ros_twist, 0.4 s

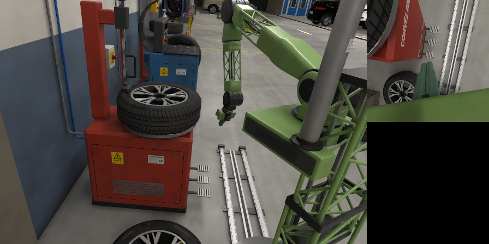R 703 -78 760, 40 -5 -92, -12 -99 0, 0. Base. Camera -456 828 1500, 78 -43 -45, -45 -89 6

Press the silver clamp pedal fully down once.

twist: {linear: {x: 0.011, y: -0.001, z: -0.235}, angular: {x: 0.03, y: 0.36, z: 0.00}}
gripper: {position: 0.000}
cmd_vel: {linear: {x: 0.000, y: 0.000}, angular: {z: 0.000}}
